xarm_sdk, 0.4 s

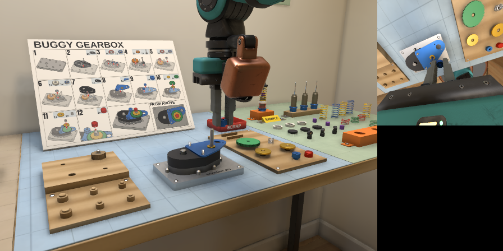R 458 -62 905, 0 -1 -100, -49 -87 1, 16. Camera 132 411 1044, 64 -73 -26, -75 -66 0
arm.set_servo_cartesian([458.0, -62.1, 904.8, 179.5, -0.1, -29.6])
arm.set_gripper_position(121)

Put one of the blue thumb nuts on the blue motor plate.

arm.set_servo_cartesian([506.2, -19.3, 889.5, 180.0, 0.1, -17.2])
arm.set_gripper_position(0)
